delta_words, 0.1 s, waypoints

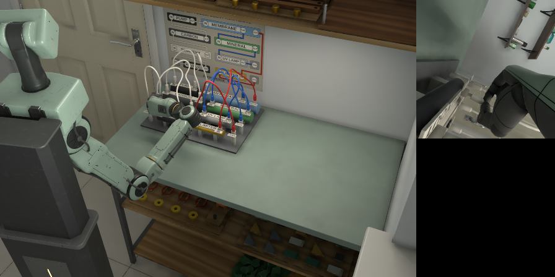R -255 1120 1579, -9 23 97, -100 -6 -8, 0, tips 24 46 129, 25 62 131, 8 55 75, -14 52 67. Base. Camera 1249, -3 65 76, 100 4 0

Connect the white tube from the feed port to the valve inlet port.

R down 2 near 4 tipnear 9 open 1t502523485i505479484m500500500r500500500 B500500500
